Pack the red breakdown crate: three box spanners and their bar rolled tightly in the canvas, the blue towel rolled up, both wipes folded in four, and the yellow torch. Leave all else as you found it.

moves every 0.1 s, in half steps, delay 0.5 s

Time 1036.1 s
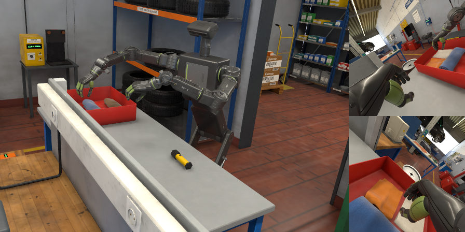C521 R378673759492599491427489433030t515524624i521569625m504570625r488570621l472572609e438619845 L460649690462591517592537509032t515476624i521430625m504430625r487429621l473427609e573640680

R510486502498496501500t501497500i500503500m500503500r500503500l500503500 L528502477499496498500t500502500i500499500m500499500r500499500l500499500
R518472503498492504500t501495500i500506500m500506500r500506500l500506500 L553504454496490495500t500503500i500498500m500498500r500498500l500498500
R523464502497490505500i500505500r500505500 L564506443496488495500
R523464502495488504500t500495500i500505500m500505500r500504500l500505500 L563506444496490495500t501503501i500498500m500497500r500498500l500497500
R519468505497488503500t500496500i500504500m500504500r500504500l500504500 L560508444495490494500m500498500
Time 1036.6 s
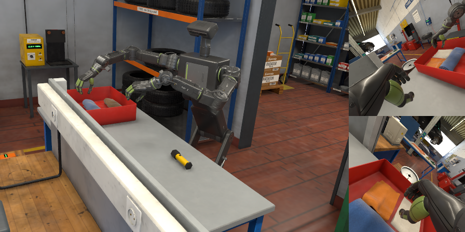C521 R378669759490599490427486433036t514521624i521572625m504572625r488573621l472574609e438619846 L460649690462591517592537509032t515476624i521430625m504430625r487429621l473427609e573640680

R518468503497488503500t500495500i500505500m500504500r500505500l500505500 L557506446495488494500t500502500i500498500m500498500r500498500l500497500
R517468505497488503500t500495500i500504500m500504500r500505500l500504500 L558508445498488494500i500498500r500498500
R519468505497488503500t500495500i500504500m500504500r500505500l500504500 L561508445498488494500t500502500i500497500m500498500r500497500l500498500e551492492
R523468502497490503500t500495500i500504500m500505500r500504500l500504500 L561508445496490495500i500498500r500498500
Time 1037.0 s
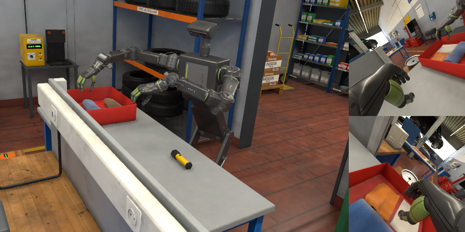C521 R381663759488599488432483429046t515517624i521577625m504578625r488578621l472580609e440619849 L471651681463592512593535515036t514479624i521428625m504428625r487427621l473425609e581640678

R523468502497490503500t500495500i500505500m500505500r500504500 L560506446496490495500t500503500i500498500m500497500r500498500l500498500
R524468501496488501500t500495500i500505500m500505500r500504500l501502500 L560512446497488493500m500498500
R527470501497486503500t500495500i500505500m500505500r500505500l500504499 L555516447497490493500t500502500i500498500m500498500r500498500l500498500
R534474503497486503500t500495500i500504500m500504500r500505500l500504498 L554522449497490493500
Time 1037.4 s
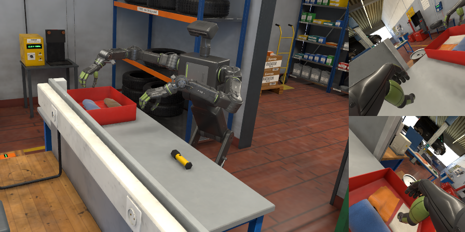C521 R384657760487598484439480423056t515511624i521583625m504582625r488583621l472586609e441620852 L483653668467594507592531522040t515481624i521426626m504426625r487425621l473422609e592640676

R540474501496486501500t500495500i500505500m500505500r500505500l500506498 L553526451499490493500t500501500m500499500r500498500
R546476499496486501500t500495500i500505500m500504500r500505500l500505498 L552532453499490493500i500499500l500499500
R552476497494484502500t500494500i500506500m500506500r500505500l500505498 L552538453498490491500t500501500i500499500m500499500l500499500
R554478497496484501500r500504500 L550540454500490490500r500499500l500499500
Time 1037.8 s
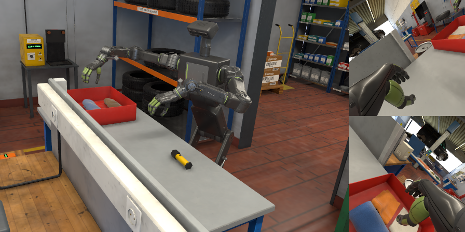C521 R388651760487597481445477419066t515506624i521587625m504588625r488588622l472589609e443621855 L494655658470595502592528528045t515483624i521423626m504423625r487423621l473421609e602639675

R553480498497484503500t500495500i500505500m500506500r500506500l500504498 L549540455500492490500t500502500i500498500m500498500r500499500l500498500
R553480498496484501500t500496500 L549540455500492490500m500499500l500499500e518500503
R553480498496484501500t500495500i500505500m500506500r500506500l500504498 L550540454500490490500i500498500m500498500r500498500l500498500e518498503
R552478497496484501500 L550540454500490490500
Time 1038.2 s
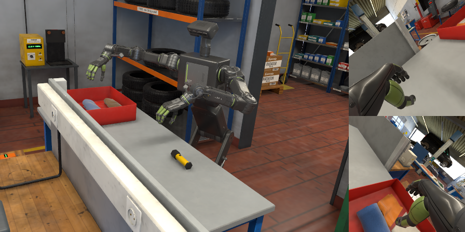C521 R397646760488596476456473414079t515500624i521594626m504594625r487595622l472596607e445622858 L507662645476597498591523535048t515485624i521422626m504422625r487421621l473419609e610640676

R552478497496484501500t500495499i500505499m500506500r500505500l500504498 L549542455500492490500t500502500i500499500
R553478498496484501500 L547540454499490493500
R550480498497484503500 L544536459499490493500
R531486500498490501500 L528520474
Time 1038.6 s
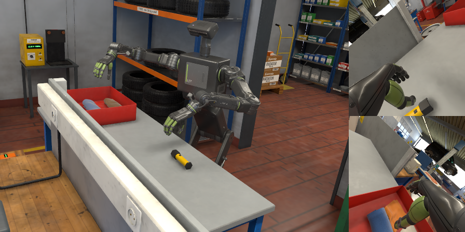C521 R409642759490595472467470411092t515493624i521600625m504600625r487601622l472600605e447623861 L518672635484599497590516542051t515486624i521420626m504420625r487420621l473418609e614641676

R511494501
L501498502
hold
hold
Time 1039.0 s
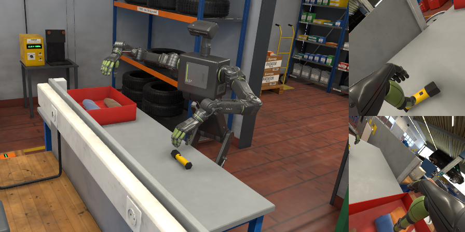C521 R420637758492594467479466408096t515488623i521605624m503606625r487607622l472604603e448624864 L528681625490599496587510548054t514488624i521419626m504419625r487419621l473416609e617642677

hold
L501510502500500497500t501499500
L500524503t501498500i500501500r500501500l500501500
L500532503502500499500t501494500i500503500m500502500
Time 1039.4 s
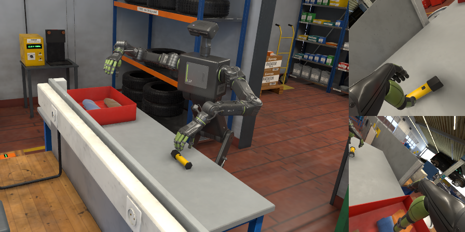C521 R422636758493594467481466408096t515488623i521605625m503607625r487607622l472604602e449625864 L531683623492600496587509549054t514488624i521419626m504419625r487419621l473416609e618643678

L501532502502500499500t500499500i500501500m501500500r500502500l500502500
L501532504500500497500t500495500i500503500m500502500
L501530504500500497500t499500500i500501500m500501500r500502500l500502500
L501530504m500502500
L501530504502500499500t500501500i500501500m500501500r500502500l500502500
